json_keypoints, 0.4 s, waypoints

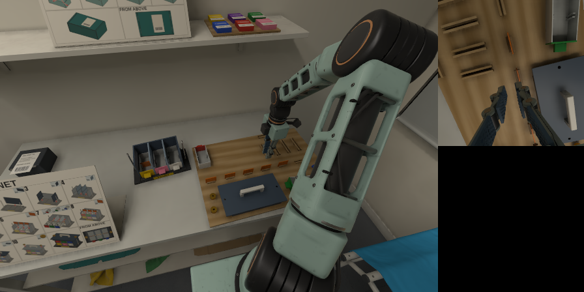R 486 -205 111, 0 1 -100, -100 -6 0, 20. Base. Head -12 47. Camera -2 119 740, 66 -14 -73, -21 -98 0
{"arm": {"points": [486.6, -205.6, 230.8, 506.3, -203.6, 110.8, 466.4, -206.1, 110.8]}, "base": [0.0, 0.0, 0.000], "head": [-0.211, 0.824]}

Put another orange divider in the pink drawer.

{"arm": {"points": [470.3, -291.3, 204.8, 489.8, -290.3, 84.7, 449.9, -292.3, 84.9]}, "base": [0.0, 0.2, 0.000]}
